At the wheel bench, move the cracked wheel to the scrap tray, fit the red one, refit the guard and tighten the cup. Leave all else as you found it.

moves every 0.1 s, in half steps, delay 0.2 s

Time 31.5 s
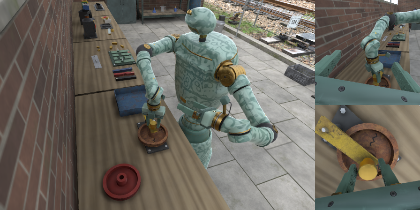C539 R502687439500600500594500466047e486615508 L533622404428507569565540565110e625656401

R502502501500604500500
R499502502500606500500
R500500500500606500500
R502500501500606500500
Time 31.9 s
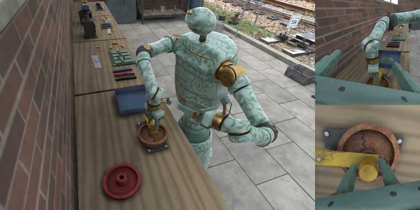C539 R502688439500600500553500415047e486616508 L533622404428506569565540565110e625656401

R502500501499606502500
R500500500500606503500
R500498500500606500500
R502498501500606500500
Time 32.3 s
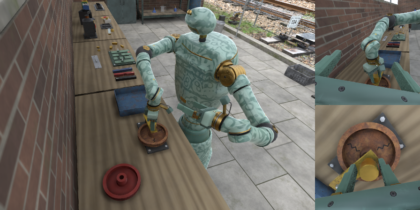C539 R502688439500600500475500403047e485617508 L533622404428506569565540565110e625656401

R500498503500606500500e495512503
R500498500500606500500
R500500500500606500500
R500500500500606503500
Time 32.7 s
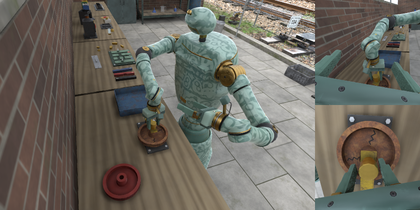C539 R502688439500600500413500451047e485619509 L533622404428506569565540565110e625656401

R502500501500606503500
R502498501500606500500
R500498500500606500500
R499500502500608500500
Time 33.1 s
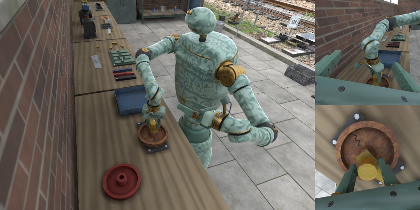C539 R502688439500600500404500529047e485621509 L533622404428506569565540565110e625656401

R502500501500606500500
R502498501502606501500e499518502
R502500501502606501500
R500500500499606502500
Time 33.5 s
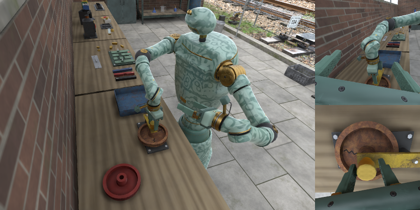C539 R502688439501600500456500590047e484623509 L533622404428506569565540565110e625656401

R500498500499606502500
R502498501500606500500
R502498501500606500500
R500500500502606501500
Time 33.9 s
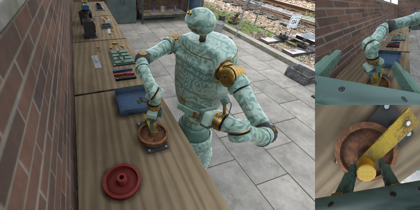C539 R502688439500600500535500594047e484627510 L533622404428506569565540565110e625656400

R500500500502606501500
R502500501500602500500
R502500501499582502500
R499498502500560500500
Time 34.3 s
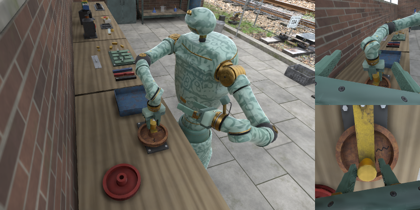C539 R502688439500600500592500539047e484630509 L533622404428507569565540565110e625656400

R502498501500532500500
hold
hold
hold
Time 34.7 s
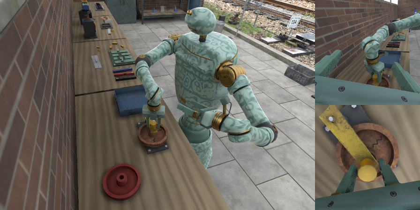C539 R502688439500600500600500493047e484632510 L533622404428507569565540565110e625656400

R500500500500500500460
R500500500500500500460
R504500501500500500465
hold
